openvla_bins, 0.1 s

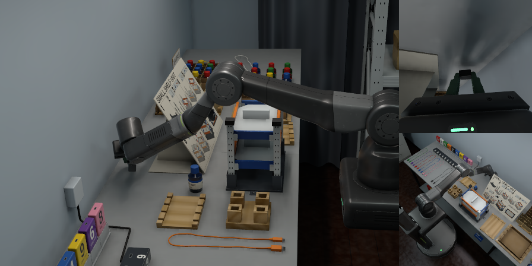R -231 86 1977, -10 40 91, -98 14 -17, 26. Base. Camera 936, -5 -91 -42

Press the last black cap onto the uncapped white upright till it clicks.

131 123 109 128 129 128 1 128 128 128
